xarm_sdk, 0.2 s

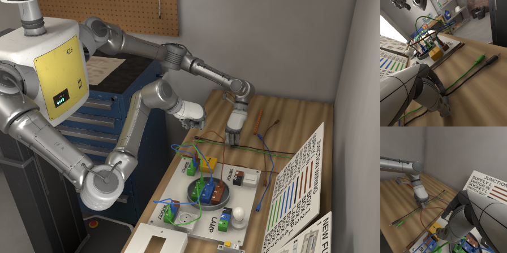R 508 161 210, -13 33 -93, 93 38 0, 14, tips 15 29 134, 16 72 136, 7 47 80, -11 43 71. L 594 382 -4, -1 0 -100, 3 100 0, 4, tips 17 -36 122, 19 -65 124, 6 -47 80, -11 -43 72. Base. Camera 912 -895 966, -30 77 -56, 94 35 -3
right.set_servo_cartesian([508.4, 160.8, 209.9, 179.9, -20.9, 112.3])
right.set_gripper_position(117)
right.move_thumb(15.1, 29.1, 134.0)
right.move_index(16.5, 72.1, 135.8)
right.move_middle(7.1, 47.1, 80.2)
right.move_ring(-10.7, 43.3, 71.3)
left.set_servo_cartesian([594.4, 382.3, -4.3, 179.9, -0.5, 178.1])
left.set_gripper_position(29)
left.move_thumb(17.3, -36.2, 122.2)
left.move_index(18.7, -65.1, 123.9)
left.move_middle(6.3, -46.7, 80.3)
left.move_ring(-10.7, -43.3, 71.7)
base.move(0.0, 0.0, 0.0)

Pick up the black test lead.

right.set_servo_cartesian([508.2, 160.8, 210.4, 179.9, -20.9, 112.3])
right.move_thumb(15.7, 29.1, 134.0)
right.move_index(16.3, 71.8, 135.7)
right.move_middle(7.1, 47.1, 80.3)
right.move_ring(-10.7, 43.6, 70.6)
left.set_servo_cartesian([593.5, 382.2, -9.6, 179.8, -0.4, 178.1])
left.set_gripper_position(27)
left.move_thumb(17.2, -36.3, 122.9)
left.move_index(17.9, -65.0, 124.1)
left.move_middle(6.1, -46.7, 80.4)
left.move_ring(-10.0, -43.3, 71.3)
